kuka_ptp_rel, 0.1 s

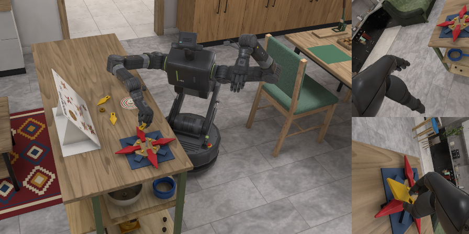R joints 130 32 -95 79 108 -55 -42, 694 -86 858, 40 -7 -92, 18 98 0, 8, tips 17 31 124, 15 63 125, 7 45 62, -10 43 56, -22 41 51. L joints 163 60 -81 95 99 -110 37, 459 327 1083, 0 0 -100, -100 0 0, 96, tips 15 12 123, 21 -106 124, 4 -106 125, -13 -107 122, -28 -104 102. Torso joints 65. Base. Camera 2035 456 2103, -75 -20 -63, -30 95 5

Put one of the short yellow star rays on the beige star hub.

R: PTP_REL {A1 -1.15, A2 -2.89, A3 0.36, A4 -3.45, A5 0.68, A6 0.03, A7 -2.17}
R: GRIP(0.0)
L: PTP_REL {A1 -0.14, A2 0.10, A3 -0.05, A4 0.18, A5 0.00, A6 0.11, A7 0.06}
